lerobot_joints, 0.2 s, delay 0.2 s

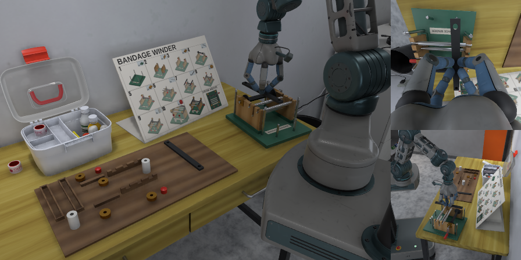R joints 84 -49 18 112 0 50 -53, 368 -371 164, 0 0 -100, 95 31 0, 18, tips 0 -18 156, 18 0 157, 0 19 156, -17 0 156. Torso joints 582. Base. Camera 32 637 624, 44 -73 -52, -86 -52 0
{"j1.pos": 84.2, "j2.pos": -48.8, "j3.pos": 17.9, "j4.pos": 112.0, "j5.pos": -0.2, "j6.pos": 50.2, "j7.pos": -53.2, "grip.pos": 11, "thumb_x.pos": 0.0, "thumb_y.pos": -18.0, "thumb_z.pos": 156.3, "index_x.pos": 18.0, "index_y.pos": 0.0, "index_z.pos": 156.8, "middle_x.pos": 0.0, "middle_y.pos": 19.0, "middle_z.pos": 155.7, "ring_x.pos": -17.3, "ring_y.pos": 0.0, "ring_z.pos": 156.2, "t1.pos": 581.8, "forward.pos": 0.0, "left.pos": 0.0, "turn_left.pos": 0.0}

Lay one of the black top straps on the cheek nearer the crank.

{"j1.pos": 87.1, "j2.pos": -39.0, "j3.pos": 24.5, "j4.pos": 100.0, "j5.pos": 0.0, "j6.pos": 55.5, "j7.pos": -64.1, "grip.pos": 2, "thumb_x.pos": 0.0, "thumb_y.pos": -8.5, "thumb_z.pos": 151.4, "index_x.pos": 1.5, "index_y.pos": 0.0, "index_z.pos": 148.3, "middle_x.pos": 0.0, "middle_y.pos": 4.9, "middle_z.pos": 148.6, "ring_x.pos": -2.9, "ring_y.pos": 0.0, "ring_z.pos": 148.2, "t1.pos": 581.8, "forward.pos": 0.0, "left.pos": 0.0, "turn_left.pos": 0.0}
